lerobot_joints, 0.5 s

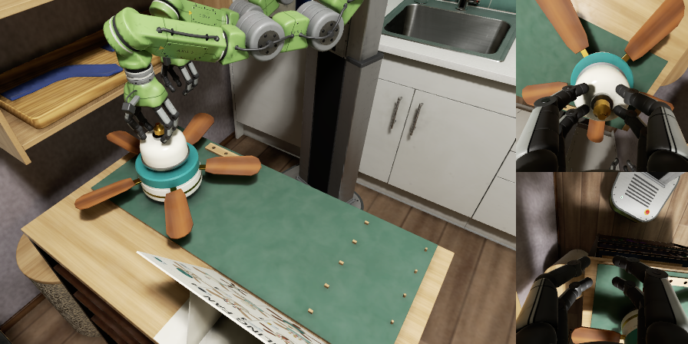R joints -6 -24 81 59 109 160 -1, 462 -156 138, 0 0 -100, -45 89 0, 31, tips 18 -24 146, 18 23 146, -18 23 146, -18 -23 146. L joints -8 45 38 28 122 145 -100, 665 119 218, 0 0 -100, 64 -77 0, 38, tips 18 27 147, 18 -27 147, -18 -27 147, -18 27 147. Torso joints 751. Base. Camera 888 878 786, -41 -59 -69, -81 59 -3
{"right_j1.pos": -6.3, "right_j2.pos": -23.5, "right_j3.pos": 81.2, "right_j4.pos": 59.4, "right_j5.pos": 109.1, "right_j6.pos": 160.4, "right_j7.pos": -1.5, "right_grip.pos": 25, "right_thumb_x.pos": 18.2, "right_thumb_y.pos": -23.8, "right_thumb_z.pos": 146.3, "right_index_x.pos": 18.4, "right_index_y.pos": 23.3, "right_index_z.pos": 146.1, "right_middle_x.pos": -18.4, "right_middle_y.pos": 23.1, "right_middle_z.pos": 146.1, "right_ring_x.pos": -18.4, "right_ring_y.pos": -23.0, "right_ring_z.pos": 146.1, "left_j1.pos": -7.6, "left_j2.pos": 45.0, "left_j3.pos": 38.0, "left_j4.pos": 28.5, "left_j5.pos": 122.1, "left_j6.pos": 145.2, "left_j7.pos": -100.5, "left_grip.pos": 30, "left_thumb_x.pos": 18.2, "left_thumb_y.pos": 26.9, "left_thumb_z.pos": 146.5, "left_index_x.pos": 18.4, "left_index_y.pos": -27.0, "left_index_z.pos": 147.0, "left_middle_x.pos": -18.4, "left_middle_y.pos": -27.4, "left_middle_z.pos": 146.6, "left_ring_x.pos": -18.4, "left_ring_y.pos": 26.8, "left_ring_z.pos": 146.7, "t1.pos": 751.5, "forward.pos": 0.0, "left.pos": 0.0, "turn_left.pos": 0.0}

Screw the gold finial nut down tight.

{"right_j1.pos": -6.3, "right_j2.pos": -23.5, "right_j3.pos": 81.2, "right_j4.pos": 59.3, "right_j5.pos": 109.1, "right_j6.pos": 160.4, "right_j7.pos": -1.5, "right_grip.pos": 25, "right_thumb_x.pos": 18.2, "right_thumb_y.pos": -23.9, "right_thumb_z.pos": 146.2, "right_index_x.pos": 18.4, "right_index_y.pos": 23.4, "right_index_z.pos": 146.1, "right_middle_x.pos": -18.4, "right_middle_y.pos": 22.8, "right_middle_z.pos": 146.2, "right_ring_x.pos": -18.4, "right_ring_y.pos": -23.1, "right_ring_z.pos": 146.0, "left_j1.pos": -7.3, "left_j2.pos": 40.0, "left_j3.pos": 35.7, "left_j4.pos": 41.6, "left_j5.pos": 109.2, "left_j6.pos": 160.3, "left_j7.pos": -46.9, "left_grip.pos": 30, "left_thumb_x.pos": 18.2, "left_thumb_y.pos": 26.9, "left_thumb_z.pos": 146.5, "left_index_x.pos": 18.4, "left_index_y.pos": -26.0, "left_index_z.pos": 146.9, "left_middle_x.pos": -18.4, "left_middle_y.pos": -27.5, "left_middle_z.pos": 146.6, "left_ring_x.pos": -18.4, "left_ring_y.pos": 26.7, "left_ring_z.pos": 146.9, "t1.pos": 751.5, "forward.pos": -0.1, "left.pos": 0.0, "turn_left.pos": 0.0}
